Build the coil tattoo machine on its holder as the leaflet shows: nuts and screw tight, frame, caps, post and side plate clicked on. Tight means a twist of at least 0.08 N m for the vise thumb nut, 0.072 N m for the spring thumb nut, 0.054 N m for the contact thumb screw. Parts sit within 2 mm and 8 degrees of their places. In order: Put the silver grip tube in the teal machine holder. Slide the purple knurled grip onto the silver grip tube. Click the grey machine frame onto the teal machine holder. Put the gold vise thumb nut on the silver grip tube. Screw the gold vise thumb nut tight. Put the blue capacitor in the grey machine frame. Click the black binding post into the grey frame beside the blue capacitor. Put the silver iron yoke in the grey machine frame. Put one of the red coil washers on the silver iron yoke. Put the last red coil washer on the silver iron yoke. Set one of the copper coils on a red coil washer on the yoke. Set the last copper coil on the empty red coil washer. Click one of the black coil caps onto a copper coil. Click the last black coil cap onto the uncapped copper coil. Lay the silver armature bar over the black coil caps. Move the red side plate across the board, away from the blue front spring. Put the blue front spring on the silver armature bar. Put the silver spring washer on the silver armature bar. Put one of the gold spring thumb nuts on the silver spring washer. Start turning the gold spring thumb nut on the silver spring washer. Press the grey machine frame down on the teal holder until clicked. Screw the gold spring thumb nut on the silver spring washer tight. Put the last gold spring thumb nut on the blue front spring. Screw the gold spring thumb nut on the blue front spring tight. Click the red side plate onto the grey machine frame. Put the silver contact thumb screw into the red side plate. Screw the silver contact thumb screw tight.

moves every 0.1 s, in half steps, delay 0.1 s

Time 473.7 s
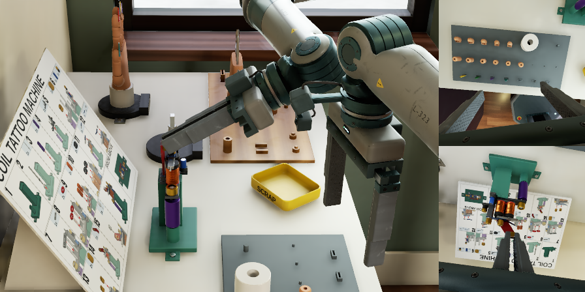C530 R481646500414551497503499400008e525606586 L547651451500600500475500597128e595604385

R502504501
hold
R501498503500500500500
hold
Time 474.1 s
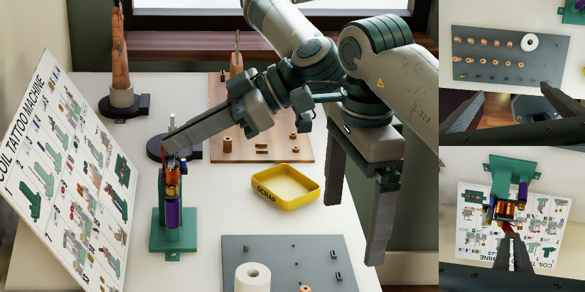C530 R481646500414550497503499400008e525606586 L547650451500600500475500597128e595604385

R501498503
hold
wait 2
R502492501
R502488501
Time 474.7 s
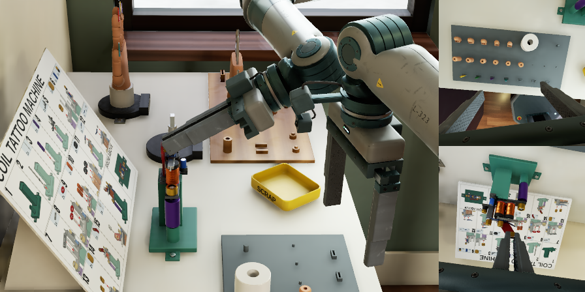C530 R481646500414551497503499400008e525606586 L547651451500600500475500597128e595604385

R502488501
hold
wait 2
R502498501
R500498496
